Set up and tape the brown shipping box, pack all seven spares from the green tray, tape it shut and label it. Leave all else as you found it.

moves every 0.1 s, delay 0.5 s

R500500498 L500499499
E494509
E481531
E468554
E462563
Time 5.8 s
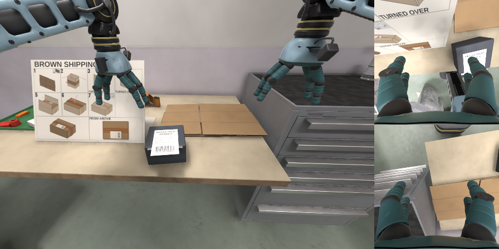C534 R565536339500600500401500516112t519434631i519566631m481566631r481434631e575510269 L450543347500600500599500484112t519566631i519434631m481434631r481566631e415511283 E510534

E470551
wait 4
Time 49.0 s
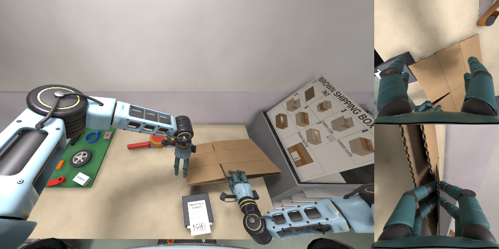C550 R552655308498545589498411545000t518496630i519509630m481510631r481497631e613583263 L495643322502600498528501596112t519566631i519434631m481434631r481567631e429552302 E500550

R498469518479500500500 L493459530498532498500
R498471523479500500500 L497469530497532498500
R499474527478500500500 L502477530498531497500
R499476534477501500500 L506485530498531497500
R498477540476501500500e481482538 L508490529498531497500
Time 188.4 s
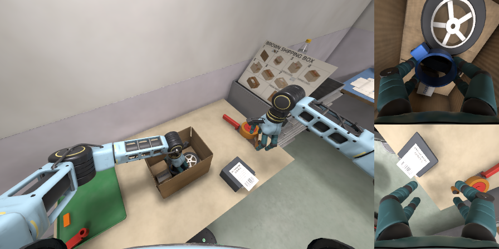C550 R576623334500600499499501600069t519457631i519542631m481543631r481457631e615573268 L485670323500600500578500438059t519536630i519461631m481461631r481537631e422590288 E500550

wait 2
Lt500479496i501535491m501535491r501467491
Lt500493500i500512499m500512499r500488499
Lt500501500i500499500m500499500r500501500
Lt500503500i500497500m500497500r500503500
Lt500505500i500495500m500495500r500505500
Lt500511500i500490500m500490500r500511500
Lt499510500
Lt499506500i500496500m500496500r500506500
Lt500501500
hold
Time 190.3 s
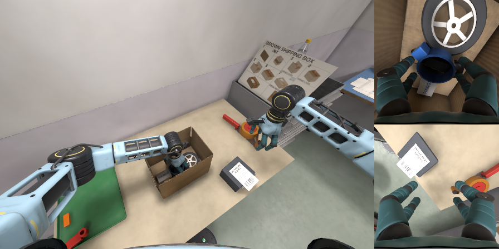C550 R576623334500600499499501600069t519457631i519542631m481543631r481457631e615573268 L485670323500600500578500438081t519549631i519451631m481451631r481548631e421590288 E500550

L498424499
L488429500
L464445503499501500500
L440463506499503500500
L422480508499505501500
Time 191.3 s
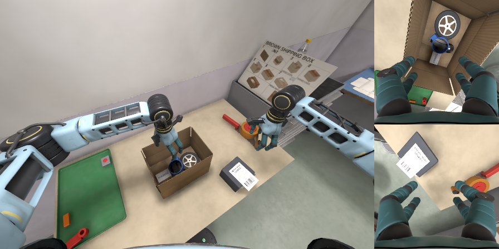C550 R575623334500600499499501600069t519457631i519542631m481543631r481457631e614573268 L476624324501600501577500437081t519549631i519451631m481452631r481548631e406572290 E500550

L415501509500509501500
L417506508500508501500
L428526507500507501500
L439547506500506501500
L448563505500506501500
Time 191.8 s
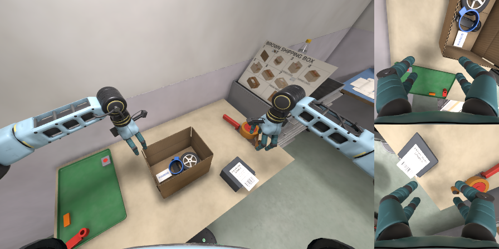C550 R576623334500600499499501600069t519457631i519542631m481543631r481457631e615573268 L440622328501600500569500428081t519549631i519451631m481452631r481548631e386566274 E500550

L451569505501505501500
L451570504501505501500
L454566503501505501500
L468547501
L484525500
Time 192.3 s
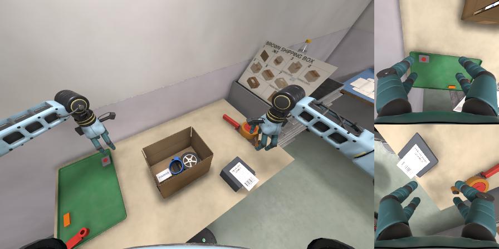C550 R576623334500600499499501600069t519457631i519542631m481543631r481457631e615573269 L407629332501600500560499420081t519549631i519451631m481452631r481548631e379564262 E500550

hold
L501501499
hold
hold
hold
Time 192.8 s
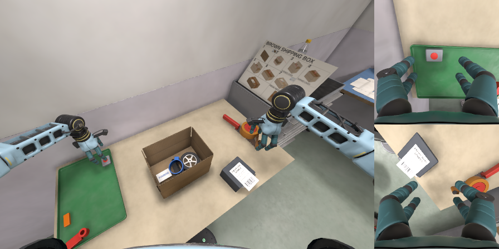C550 R576623334500600499499501600069t519457631i519542631m481543631r481457631e615573268 L387657334501600499554498416081t519549631i519451631m481452631r481548631e382572264 E500550

hold
L502499500
hold
hold
hold
hold
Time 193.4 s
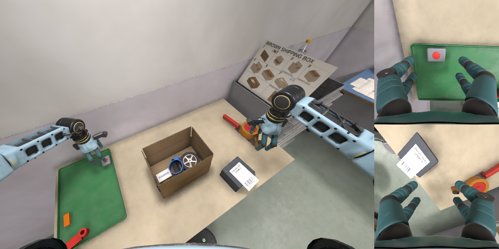C550 R576623334500600499499501600069t519457631i519542631m481543631r481457631e615573268 L386659334500600500554500416081t519549631i519451631m481452631r481548631e382572264 E500550

L500510499t500496500i500504500m500504500r500495500
L500520499t500485500i500521499m500521499r500478499
L500527498t500495500i500506500m500506500r500494500
L500528498t500484499i500524497m500524497r500477497
L500527498t500505500i500493500m500493500r500508500
L500525499
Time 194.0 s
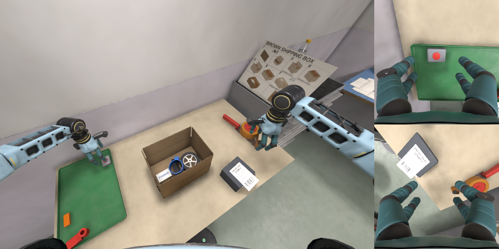C550 R576623334500600499499501600069t519457631i519542631m481543631r481457631e615573268 L386659334500600500554500416081t519548631i519451631m481452631r481548631e382572264 E500550

L500524499
L501522499m500493500
L501515499
hold
hold
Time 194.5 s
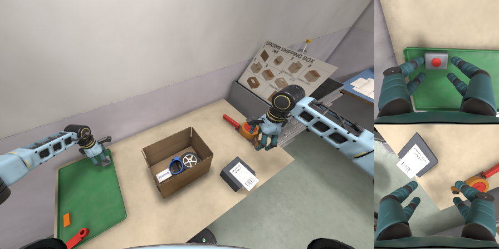C550 R576623334500600499499501600069t519457631i519542631m481543631r481457631e615573268 L386671334500600499554499416055t519537631i519466631m481467631r481534631e386577267 E500550

hold
hold
hold
Lt500494500i500505500m500506500r500494500
Lt500488500i500511500m500512500r500488500
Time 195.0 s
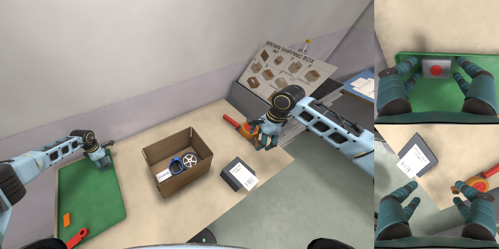C550 R576623334500600499499501600069t519457631i519542631m481543631r481457631e615573268 L386678334500600500554500416071t519544631i519456631m481456631r481544631e390582269 E500550

Lt500488500i500512500r500488500
Lt500490500i500512500m500511500r500489500
Lt499500500i500500499m500500499r500499500
Lt500488497i500518496m500518496r500482496
Lt500476493i500536488m500536488r500464488
Lt500467488i500549478m500549478r500453478
hold
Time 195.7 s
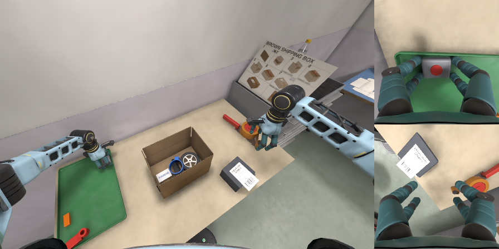C550 R576623334500600499499501600069t519457631i519542631m481543631r481457631e615573268 L386678334500600500554500416053t519534631i519465631m481465631r481535631e390582269 E500550

Lt500469489
L500497499
L500485499
L502470499
L512452497
L523438494
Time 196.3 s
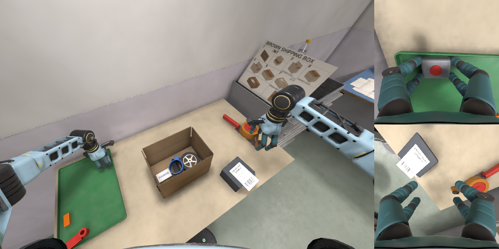C550 R576623334500600499499501600069t519457631i519542631m481543631r481457631e615573268 L386678334500600500554500416049t519531630i519466631m481467631r481532631e390582269 E500550

L534428491
L540423490
L542421490499501499500
L545423490
L552432488
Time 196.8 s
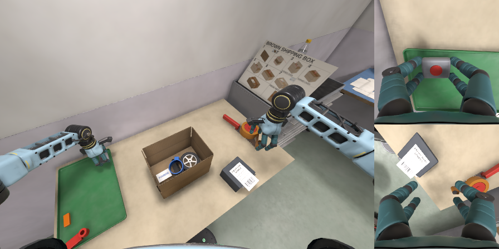C550 R576623334500600499499501600069t519457631i519542631m481543631r481457631e615573268 L388667334500600500554500416049t519531630i519466631m481467631r481532631e386577266 E500550

L561445486
L572462484
L581478483e516505530
L586490481499501500500
L588496481
